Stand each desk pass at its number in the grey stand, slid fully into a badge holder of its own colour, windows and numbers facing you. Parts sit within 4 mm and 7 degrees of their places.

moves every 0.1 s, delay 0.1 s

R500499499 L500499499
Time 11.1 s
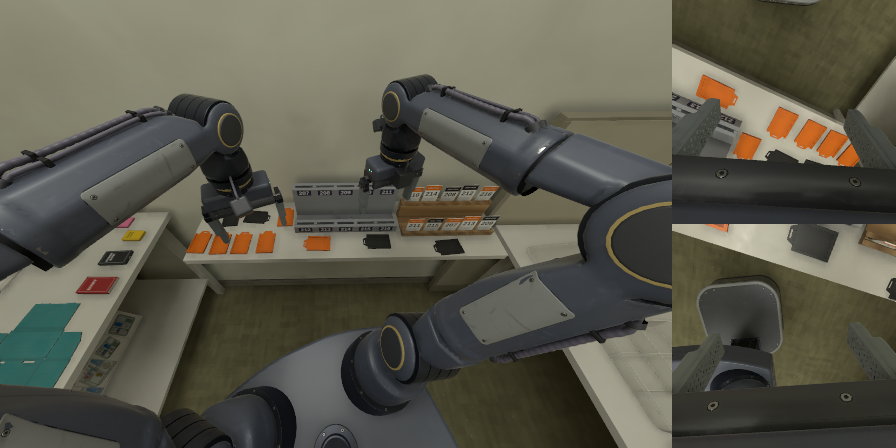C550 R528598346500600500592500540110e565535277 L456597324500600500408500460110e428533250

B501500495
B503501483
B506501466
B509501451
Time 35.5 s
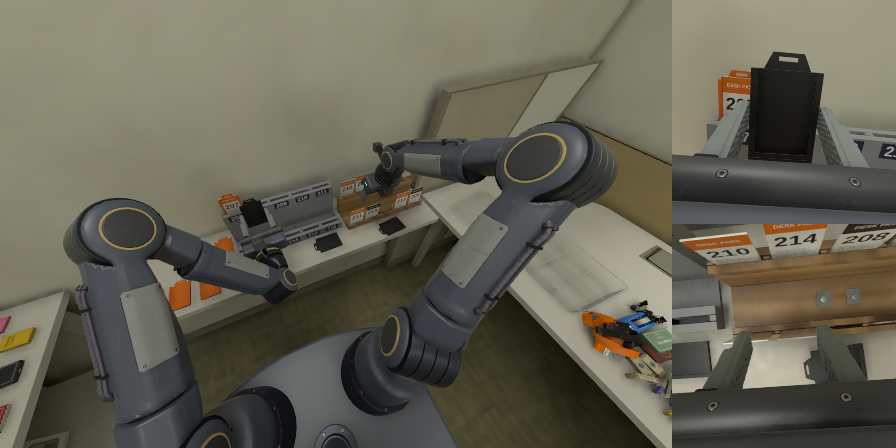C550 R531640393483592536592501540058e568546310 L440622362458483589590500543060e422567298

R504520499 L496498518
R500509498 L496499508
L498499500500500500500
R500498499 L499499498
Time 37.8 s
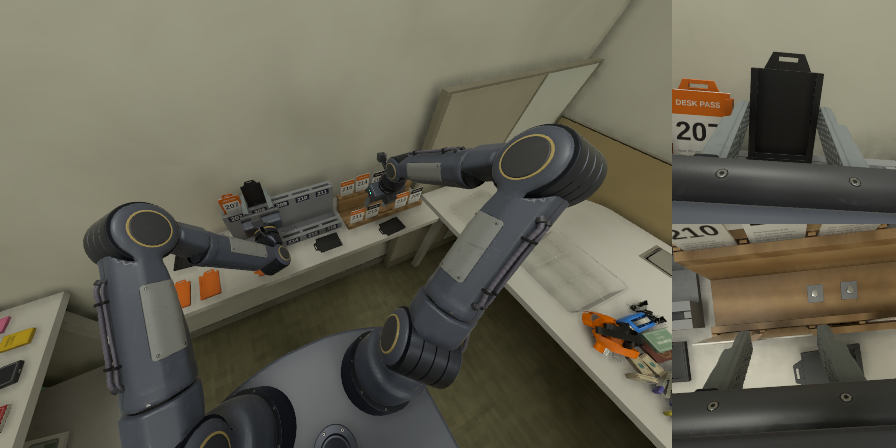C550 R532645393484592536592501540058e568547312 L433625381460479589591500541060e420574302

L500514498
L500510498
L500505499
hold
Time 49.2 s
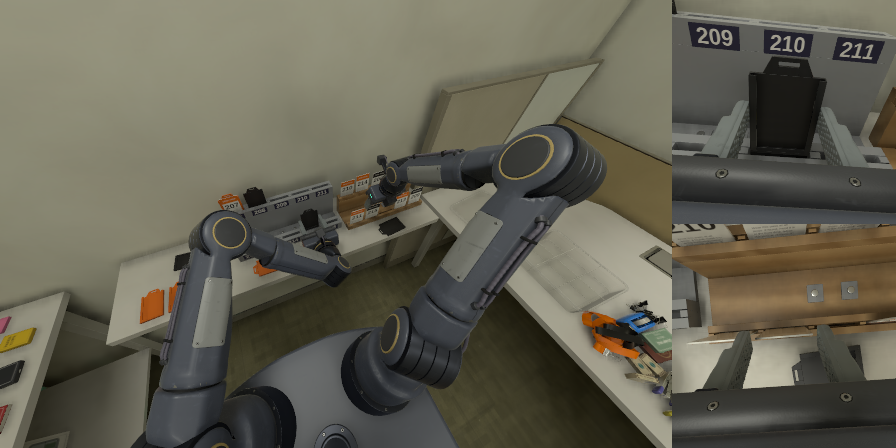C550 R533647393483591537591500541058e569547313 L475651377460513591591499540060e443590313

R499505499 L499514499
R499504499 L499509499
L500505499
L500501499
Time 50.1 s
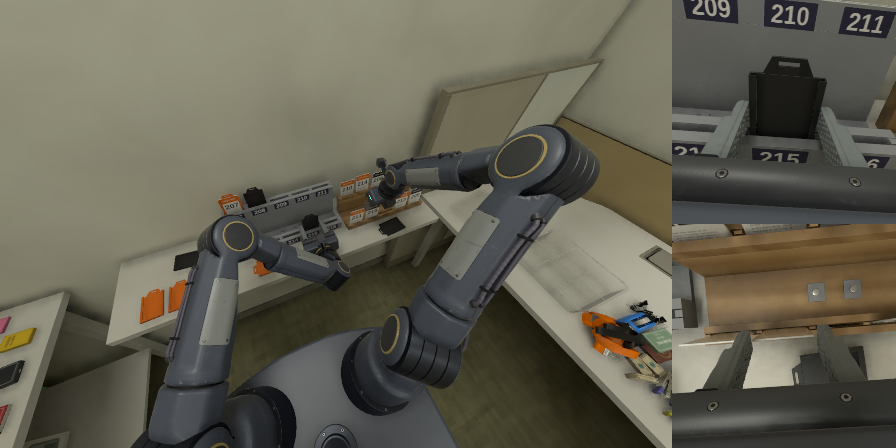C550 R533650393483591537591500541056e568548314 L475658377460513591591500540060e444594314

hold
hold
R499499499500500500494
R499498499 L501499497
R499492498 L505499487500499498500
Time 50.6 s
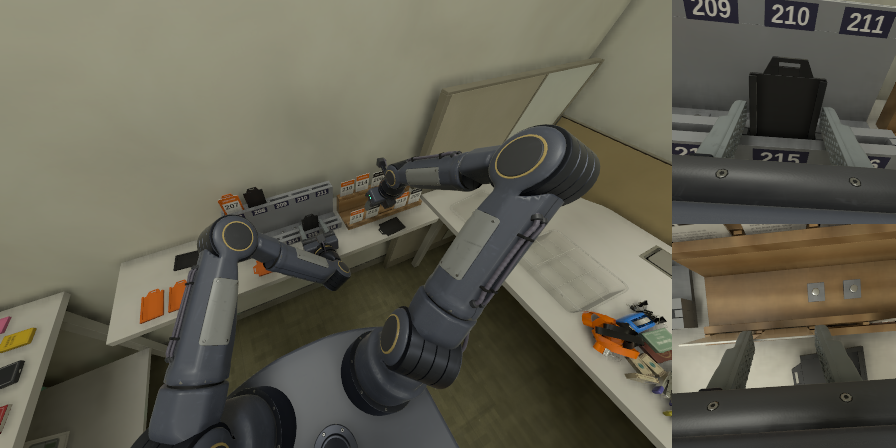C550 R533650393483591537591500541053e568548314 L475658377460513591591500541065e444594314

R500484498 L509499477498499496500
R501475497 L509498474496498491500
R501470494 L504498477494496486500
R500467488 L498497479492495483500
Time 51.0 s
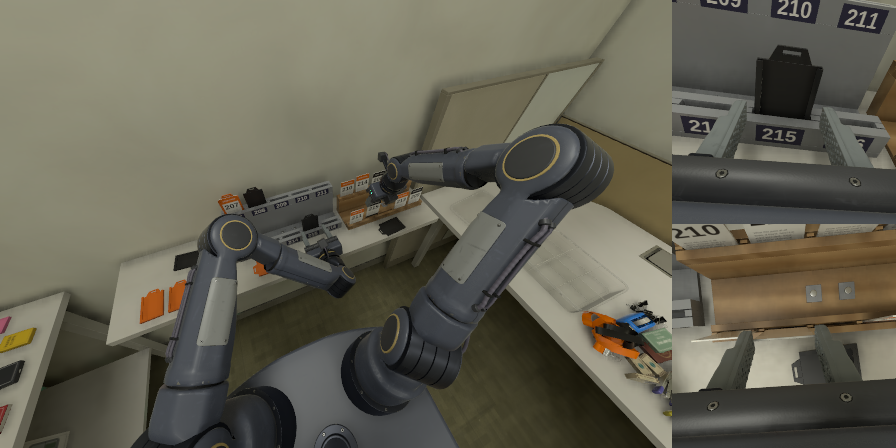C550 R533641392483591537591500541053e568545309 L478657368459522589590491544065e443593314

R499468481 L494496479491495482500
R494472476499500499500 L490495481491494483500
R490475474 L488496483491494484500
R484478473 L487496485491494484500
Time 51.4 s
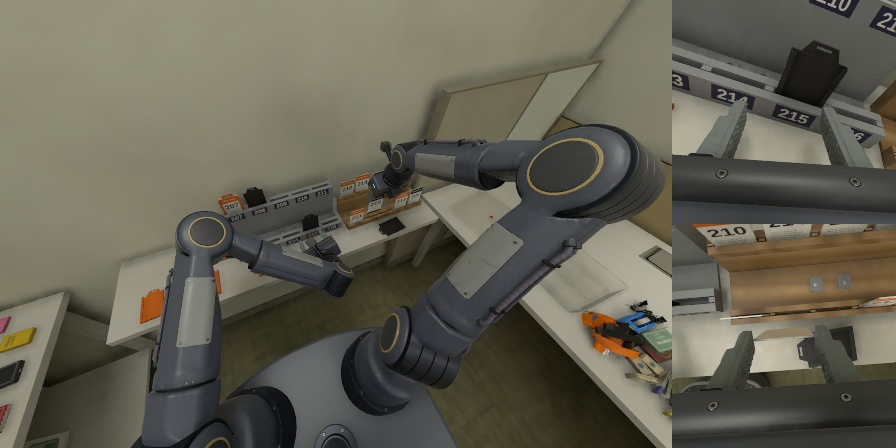C550 R531629384484592536591500541053e566539297 L475656361461543581582476553065e431590312

R481479473 L485495485491494484500
R477481475499499500500 L485495486490493484500
R475484477 L485496487490493485500
R472485479499500500500 L484496488490492485500
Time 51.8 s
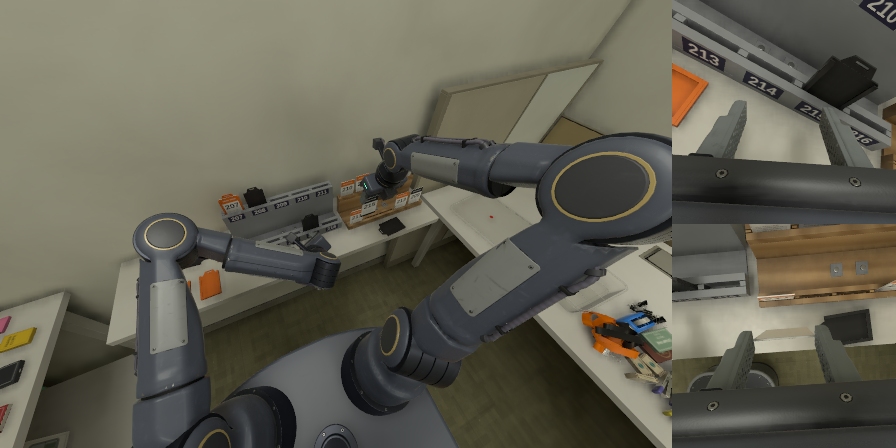C550 R524622375484592536591500542053e565536290 L470654356465560572571467562065e421588309

R470486480499500499500 L484496488490492485500
R468488483499500499500 L484496488490491486500
R467490485 L484497489491491486500
R465491488499500500500 L484498489490490486500
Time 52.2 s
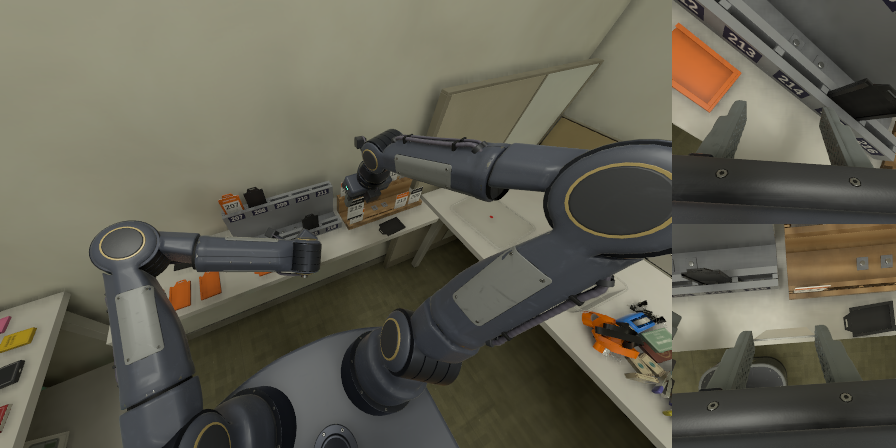C550 R510617366485593535591499541053e564536288 L463653350472578557553463576065e405587302

R464493490 L484498490490490486500
R463496494499500500500 L485498491491489486500
R463499497 L484498490491489486500
R464502502e491510536 L484499491491489487500
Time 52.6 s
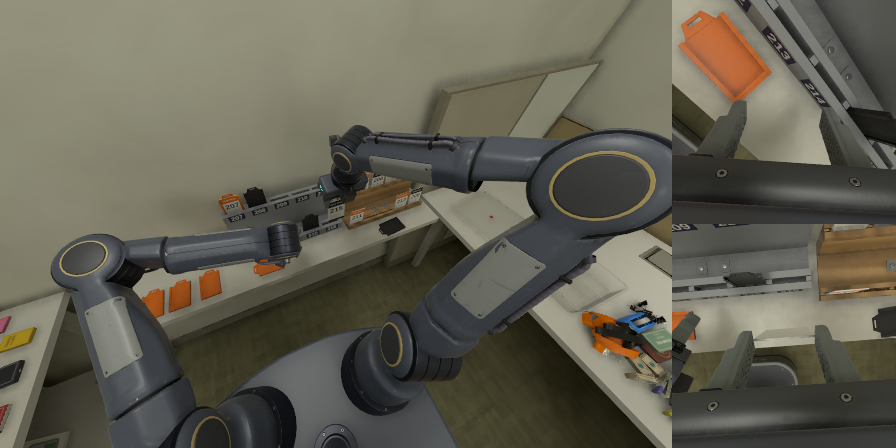C550 R495615364486593533591500541053e562537297 L457652347482589542533465588065e395589295

R464505506 L484499491491488487500
R468510511499500500500 L485500492492488487500
R472513515 L485501493492488487500
R478516519 L485503494492488487500e481516486
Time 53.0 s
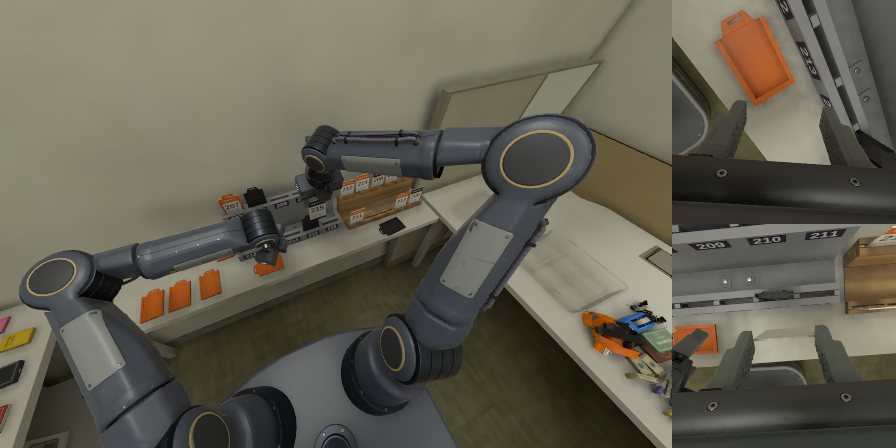C550 R483618367486594532591500541053e558541309 L451652344492595531514471595065e388591290

R483518520500500500500 L485504494492487487500
R489516516 L486506495493487487500
R494511511 L487508497493487487500
R498505505 L490510498493488488500
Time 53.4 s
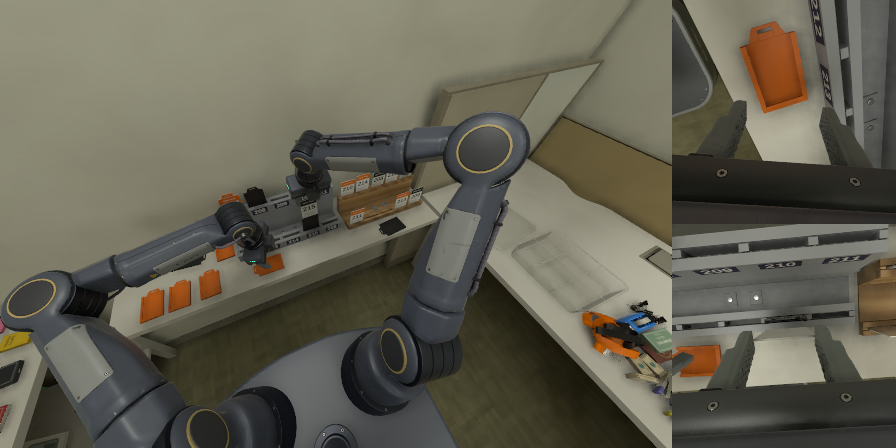C550 R476625374486594532591500541053e551546320 L445654342506598520491481598065e380597283

L492512499493487487500
L494513501494487487500
L496514501495487488500e492524493
L498515501496489490500
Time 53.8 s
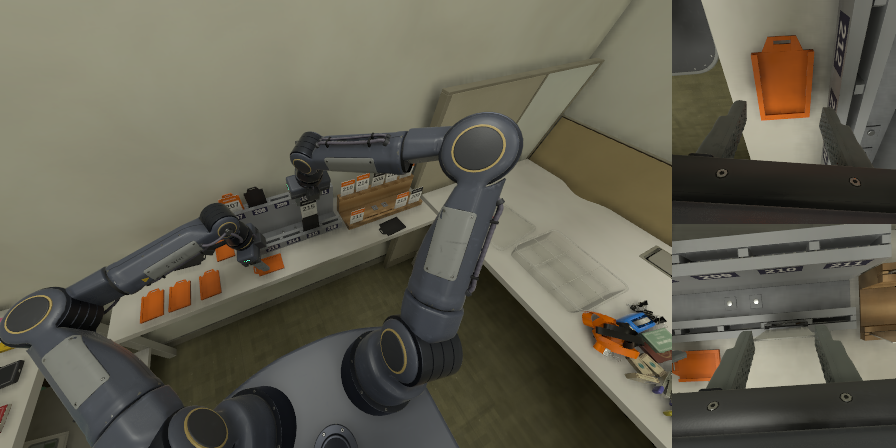C550 R476626376486594532591500541053e550547322 L442661342523597513468495595065e375607278

L500515500497493493500
L501510499498496496500
L501504499
L500500499
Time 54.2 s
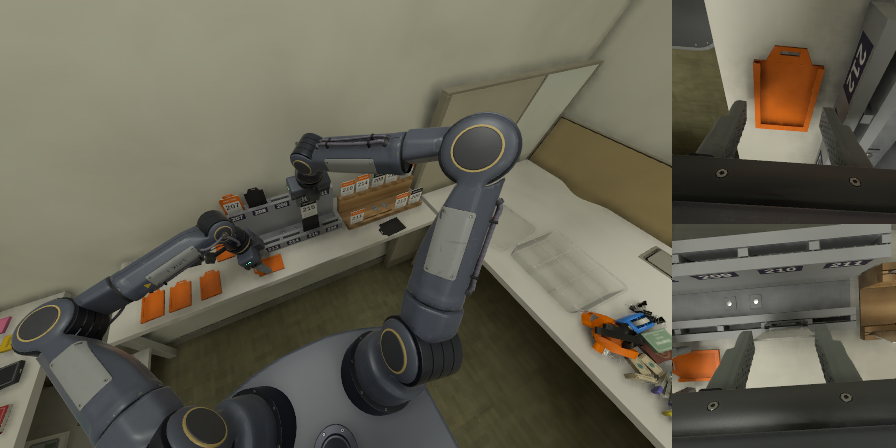C550 R476627376486594532591500541053e550547322 L442665342529595512461500592065e373612277

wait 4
R501499500
hold
hold
hold
R499501501 L501503500
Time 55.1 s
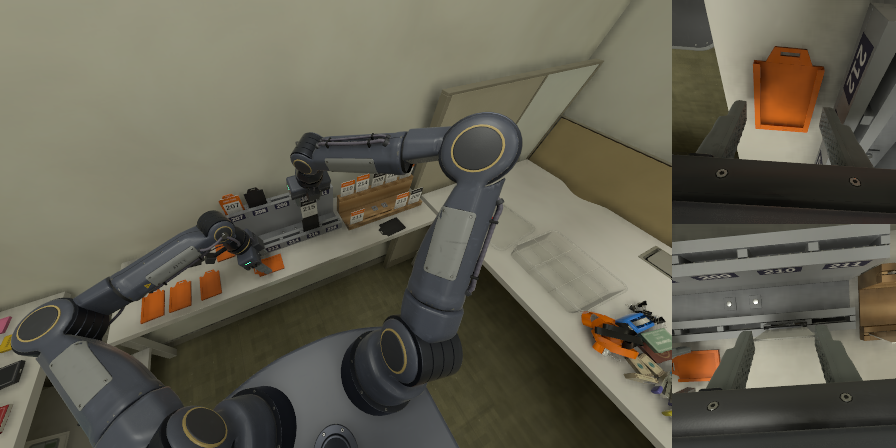C550 R476627376486594532591500541053e550547322 L442665342529595512461500592065e373612276

R499504503500500501500 L501507500
R499507503 L501508500
R500509500 L501507500501501500500
R500513498 L501506500
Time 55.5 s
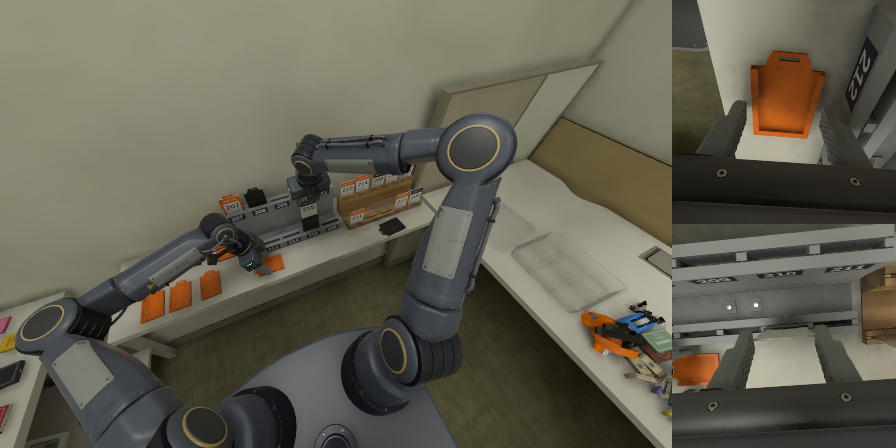C550 R476630377485594532591501541053e550548323 L442668343529595512462500592065e374614277

R501518498 L501505499500500500500
R501525499e497510510 L501503499
R501530498 L500502499
R501530499 L500502499
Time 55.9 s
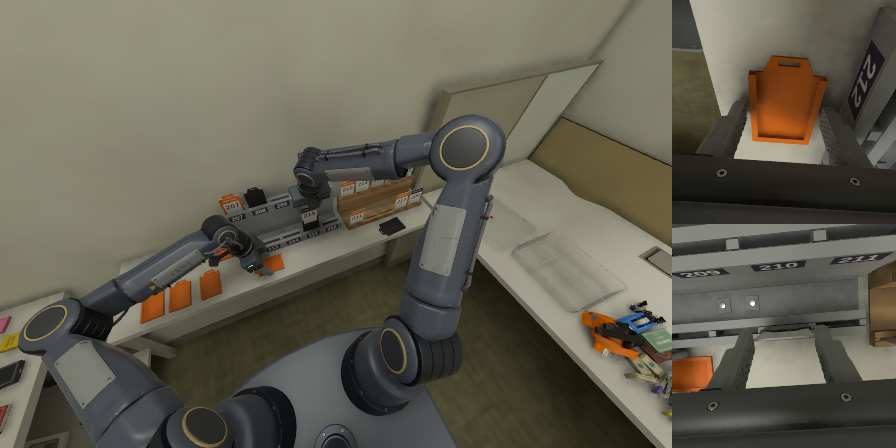C550 R476637377485594532591500541053e549550326 L442670343529595512462500592065e374614277

R500526499 L500501499
R500520499 L501501499
R500512499
R501505499
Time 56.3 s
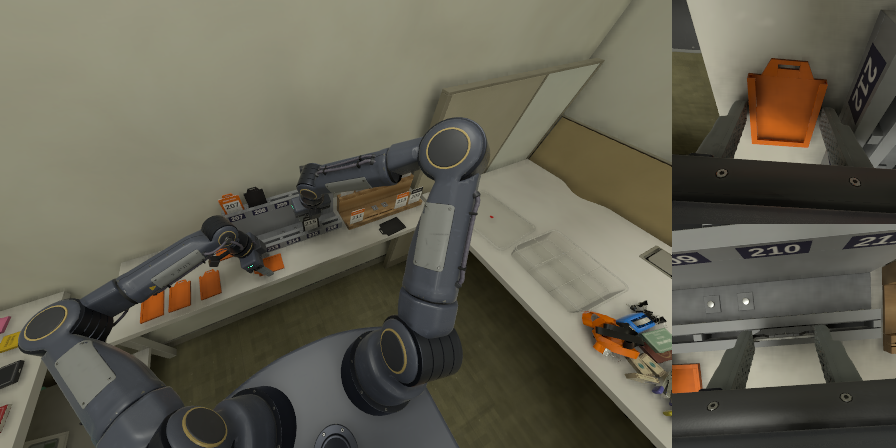C550 R476647377485594532591500541053e547553329 L442670343529595512462500592065e374614277

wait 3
R500499499500500500510 L500499499500500500491
R500499499500500500504
hold
hold
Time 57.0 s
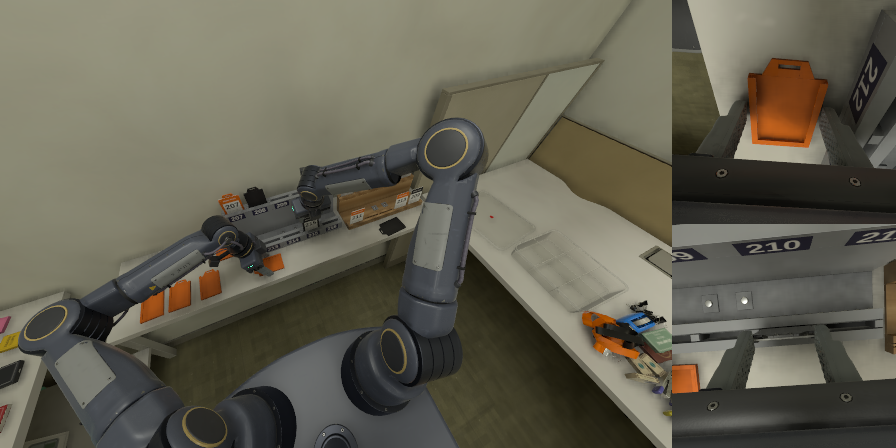C550 R476648377485594532591500541053e546553330 L442670343529595512462500592065e374614277

hold
hold
R501496499 L501495500501501502494
R501489499 L501485500502503504500
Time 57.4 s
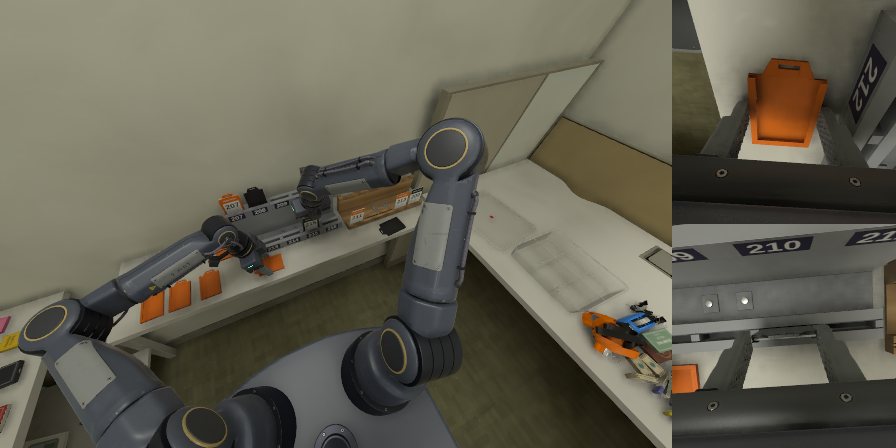C550 R476648377485594532591500541057e546553330 L442670343529595512462500592060e374614277

R502480500 L502477500503506508500
R503474501 L502475501505509512500e509478511
R508473504 L506476504506510514500e513478515
R516475510 L509476507506511514500e517474517
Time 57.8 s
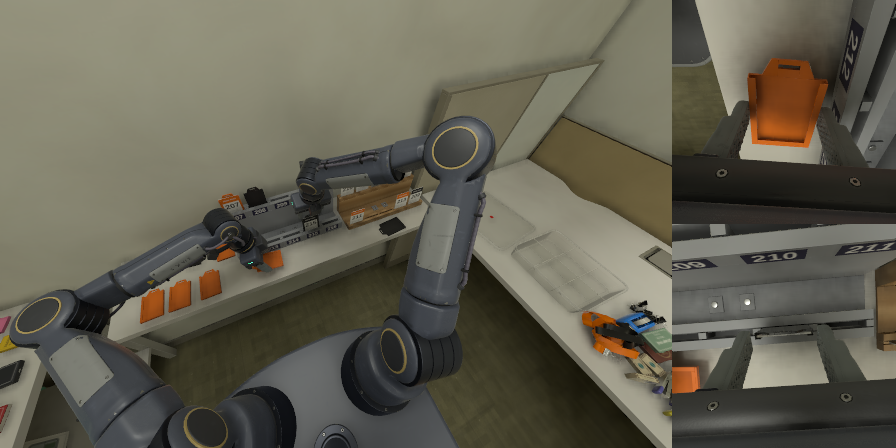C550 R476642377485594532591500541057e548551327 L442663343519597514469492595060e376607279

R523480514 L511479508506511515500e521474519
R527483517 L512480510506511515500
R528486518 L514482511506511514500
R530488519 L514482512506511514500
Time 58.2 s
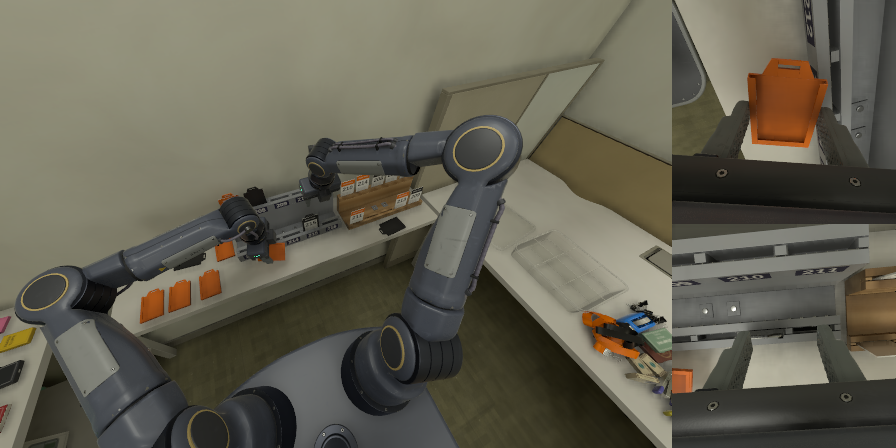C550 R486632384485594532591501541057e556549322 L447653347499598522490478597060e386594289

R530489519 L514482512506511515500
R530489520e514504500 L514482513507511515500
R530490519 L514483513507511515500
R530491519499500499500 L514484513506511514500
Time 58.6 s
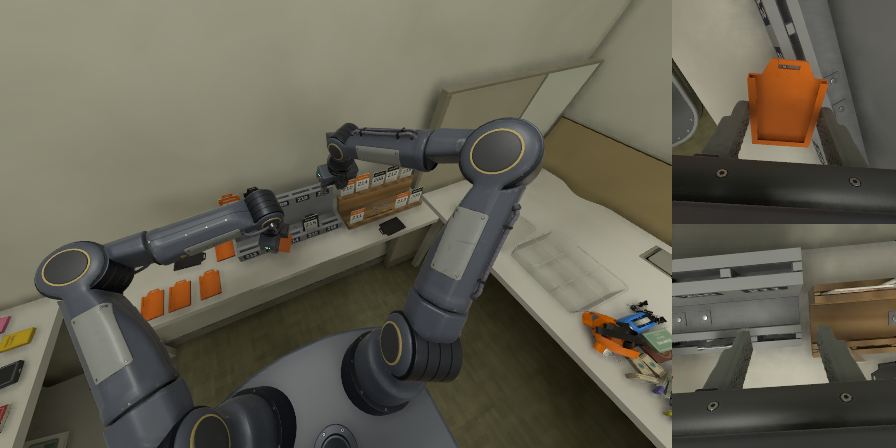C550 R496628391485594532591501541057e560549321 L452647352485594530509471595060e394588294

R530491520 L514484513506510515500
R530491520 L513484514506510515500e526492512
R530492519 L513484514506511514500e524493510
R530492519 L513484514506511514500
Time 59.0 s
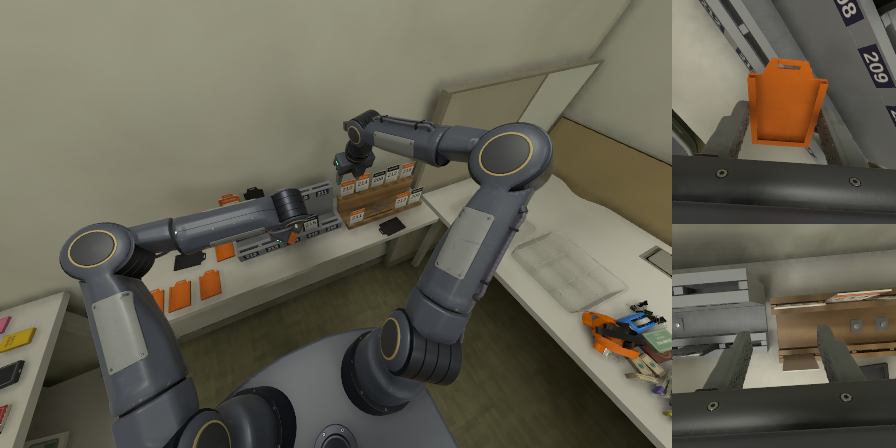C550 R509624400486594531591500541057e564551321 L458640358471586541530468590060e405583299

R530492519 L512484514507511515500
R530493519 L513485515507511515500
R530494519 L512485515506511514500
R531495520 L512485516506511514500
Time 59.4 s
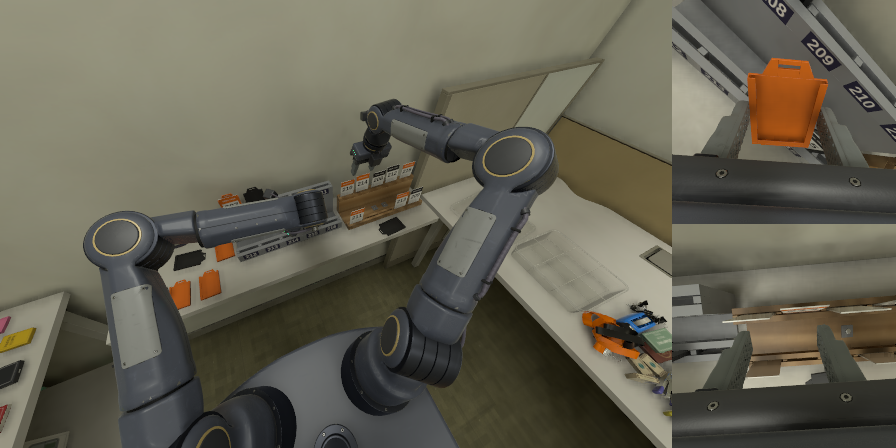C550 R523621410486594531591500541057e568554323 L464633366460574555553470579060e417578303

R530497519 L511485516507511514500
R529500518 L511485517507511515500
R523506514e507514510 L509486518506511515500
R515512509 L508487519506511514500
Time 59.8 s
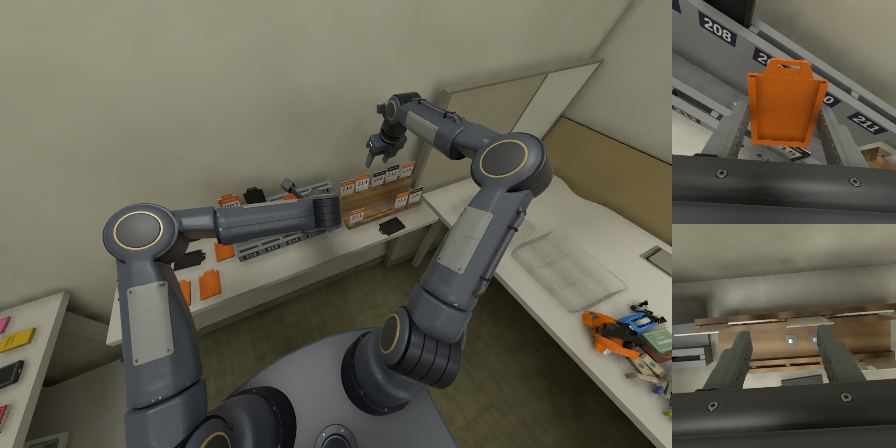C550 R535621418486594531591500541057e570559327 L468628373455559567570477567060e425575304

R508516505 L506488519506511514500
R502516502 L505488520506511514500
R500512499 L501490521506511515500
L498493523507512515500
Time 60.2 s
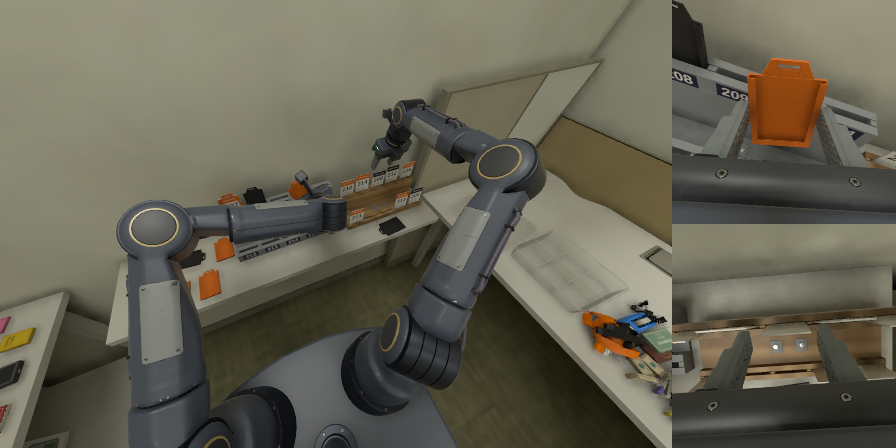C550 R538628420486594531591500541057e572562328 L471623382456545578583488554060e429574304

L495496522506510513500
L492497521504508509500
L493498516502505505500
L495499507501502502500
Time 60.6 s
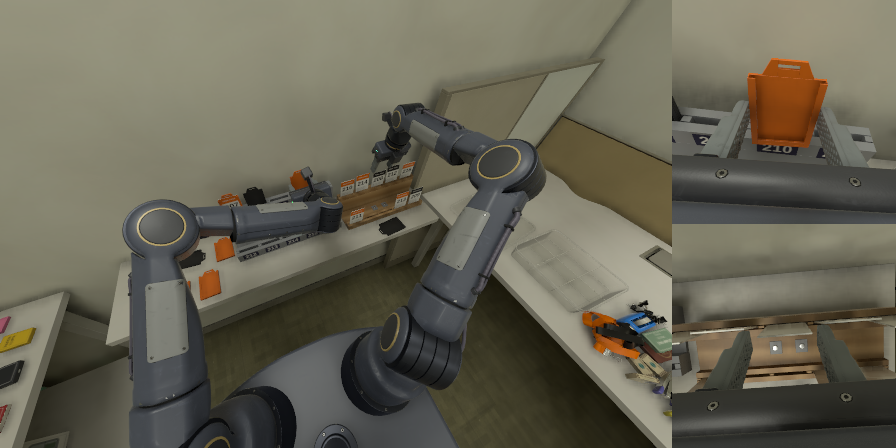C550 R538629420486594531591500541057e572562328 L469621391460533586590499543060e428575305

hold
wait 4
R499499498
hold
hold
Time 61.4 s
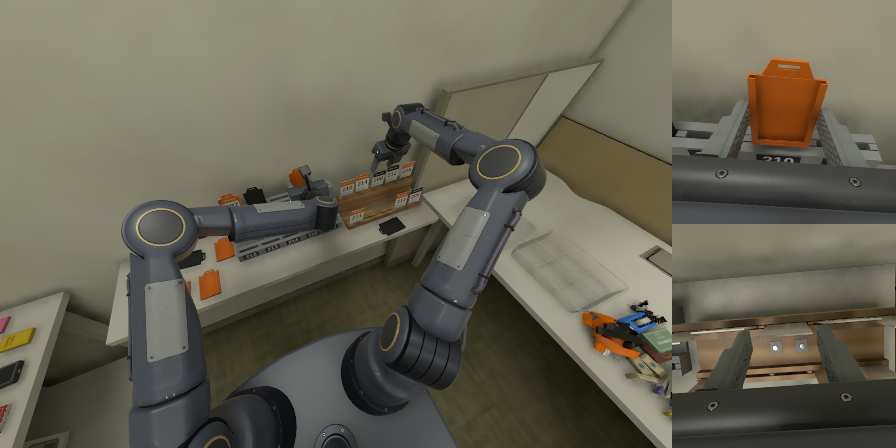C550 R538629420486594531591500541057e572562328 L468621393461531587591500541060e428575305

hold
R500501499503500501500 L497501504
R500504499505500502500 L495504508501500500500
R500506498504500502500 L496508506
R499505498503500501500 L499510501
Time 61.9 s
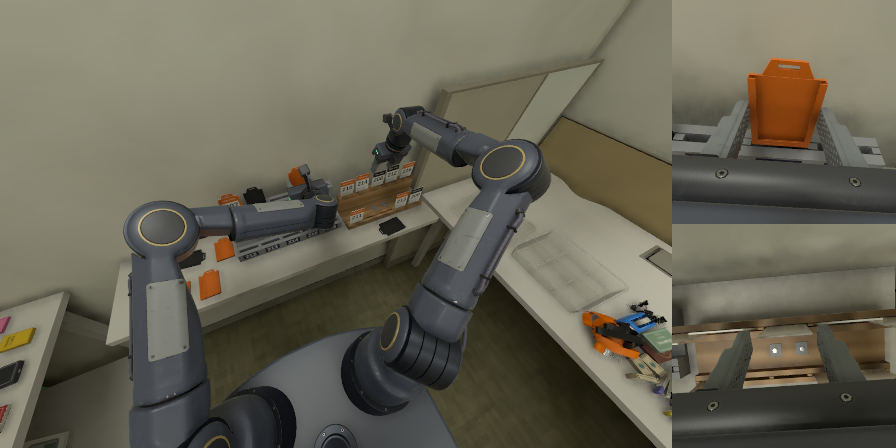C550 R538630420484593534591500541057e573561327 L467622395461531587591500541060e428576305

R499505499 L499513499
R499505499 L499515499
R499504499 L500514499
R499503499 L500509499
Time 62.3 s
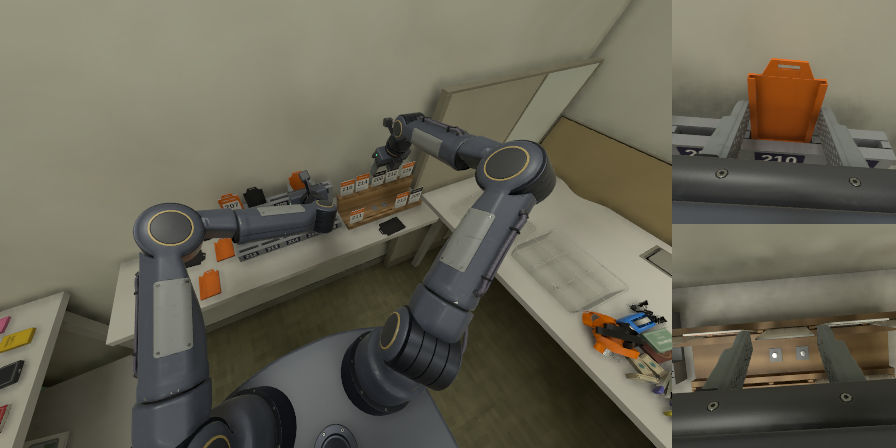C550 R538633420484592536591500541057e574561326 L467629396461531587591500541060e428580307

L500505498
hold
hold
hold
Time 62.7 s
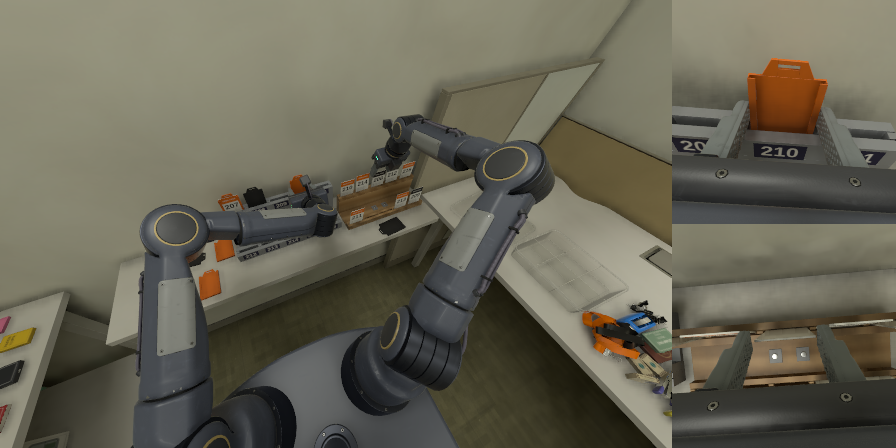C550 R538633420483592536591500541057e574561327 L467631395461531587591500541060e428581308

R500499498500500500492 L499499499500500500510
L499499499500500500505
hold
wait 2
R500499499500500500494
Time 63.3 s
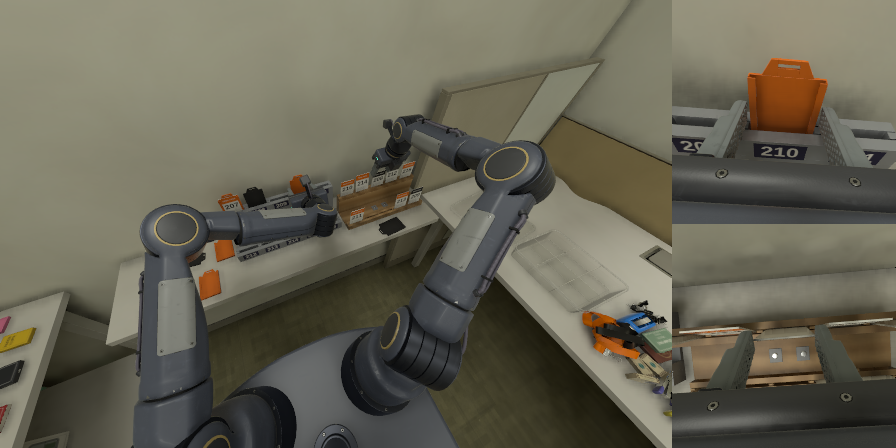C550 R538633420483592536591500541054e574561327 L467631396461531587591500541065e428581308

R500493499 L502499492
R500482498 L507499480
R499470494 L505500469497501499500
R497463487 L494502462492503497500
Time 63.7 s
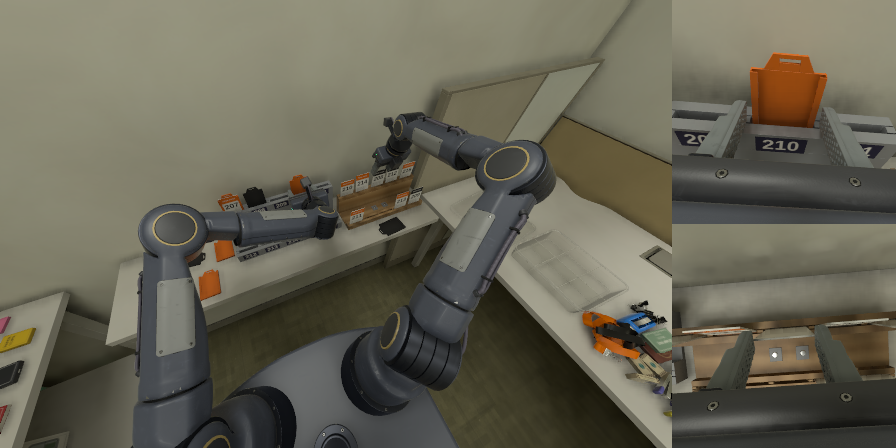C550 R538630420483592536591500541053e574561326 L468631392461531587591500541065e428580307

R489464479 L477504461488505495500e459485480
R478469472500500499500 L464507461485506494500e447484472
R468477469 L457508463483506494500e445484464
R462481470499500500500 L456508465483506494500
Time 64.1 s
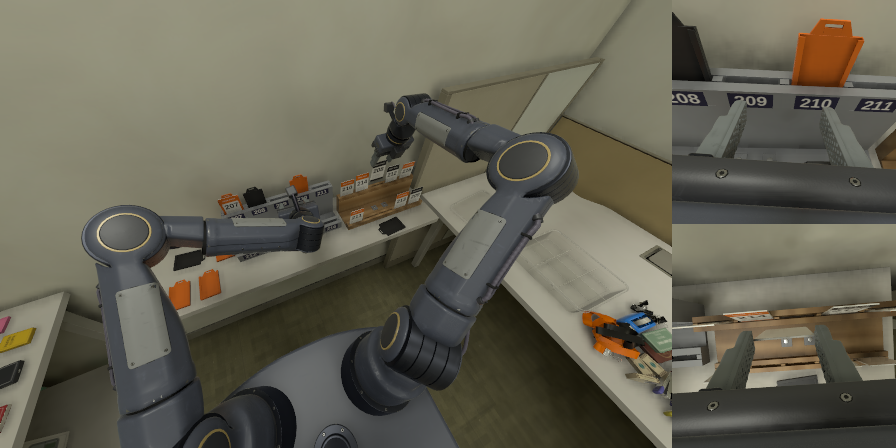C550 R534617413484592536591500541053e572553318 L461633377469546583594500535065e414573299

R458484473499500500500 L454509466482506494500
R456485475499500500500e489492498 L453508467482505494500
R454486476499500500500e489495501 L451509466482504495500
R455487477499500500500 L453509467482504495500
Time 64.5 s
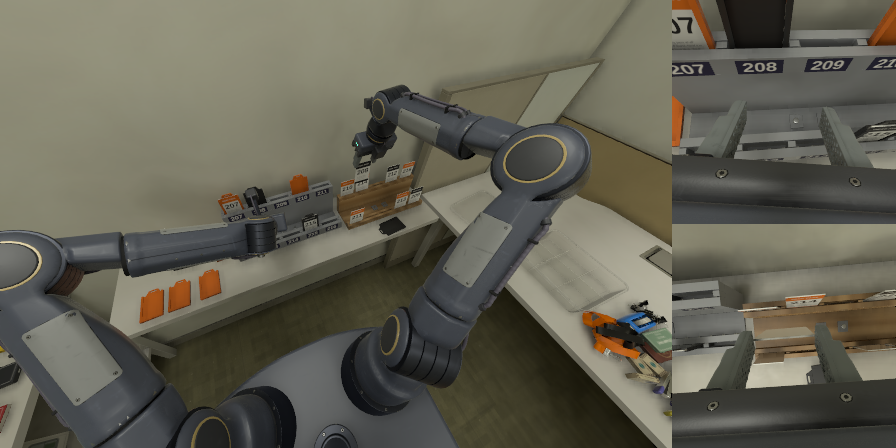C550 R518610402484592536591500541053e567547314 L443636363480567571596500527065e395566280

R454487479 L452509468481503495500e474495455
R453487480499500500500 L451508468481502495500e477499460
R454489481 L452509468482501496500e481502466
R452489481 L451510467481500496500e483505470
